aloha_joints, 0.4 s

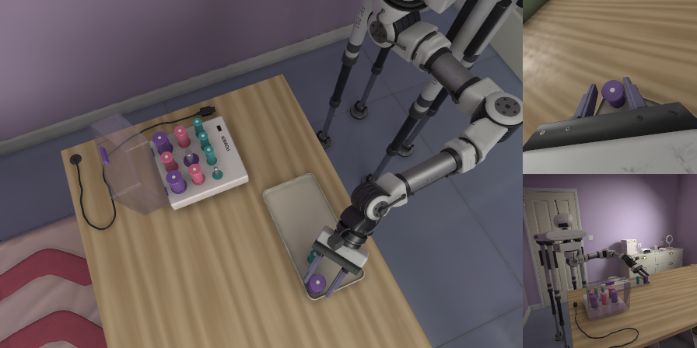R joints -84 94 92 100 123 43 -46, 848 329 67, 79 19 -58, 23 -97 -1, 46. Torso joints 553. Base. Camera 1021 330 959, -27 -29 -92, -73 68 0
[-1.459, 1.642, 1.599, 1.744, 2.140, 0.748, -0.801, 0.42, 0.553, 0.000, 0.000, 0.000]

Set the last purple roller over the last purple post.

[-1.458, 1.627, 1.607, 1.744, 2.160, 0.744, -0.807, 0.42, 0.553, 0.000, 0.000, 0.000]
